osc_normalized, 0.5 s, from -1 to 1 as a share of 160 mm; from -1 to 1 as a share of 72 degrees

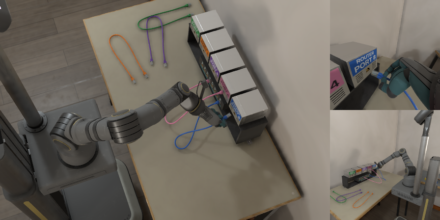R 595 -80 941, 66 5 -75, 12 -99 4, 0, tips 14 34 90, 15 47 93, 6 37 53. Base. Camera 133 -627 2351, 17 42 -89, 94 -35 2

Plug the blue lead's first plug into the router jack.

[0.057, -0.003, -0.002, 0.010, -0.005, 0.007, 1.00, 0.000, 0.000, 0.000, 0.000, 0.000, 0.000, 0.000, 0.000, 0.000, 0.000, 0.000, 0.000]
